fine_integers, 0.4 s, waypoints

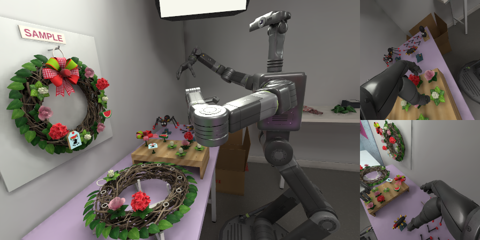R 500 -292 376, -21 43 -88, 90 43 0, 96, tips 15 -12 123, 21 106 124, 4 106 125, -13 107 122, -28 104 102. L 348 82 106, 0 1 -100, -19 98 1, 69, tips 15 -5 125, 23 -89 125, 6 -88 125, -10 -41 66, -22 -40 59. Base. Camera 170 911 404, 31 -91 -27, -95 -30 -7
50049,-29169,37640,-14328,-22800,-3676,9600,1496,-1205,12306,2111,10565,12424,396,10633,12532,-1254,10668,12163,-2814,10436,10223,34818,8216,10566,2933,-31275,-136,6855,1530,-472,12467,2341,-8857,12526,638,-8797,12506,-953,-4068,6554,-2171,-3956,5896,0,0,0

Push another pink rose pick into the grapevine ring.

50039,-29282,37616,-14334,-22809,-3675,9600,1492,-1200,12307,2112,10562,12425,393,10631,12533,-1256,10666,12164,-2815,10434,10224,34107,3366,8637,2012,-31352,-101,6876,1539,-416,12461,2319,-8866,12492,635,-8816,12508,-953,-4069,6566,-2157,-3957,5901,-15,-14,0
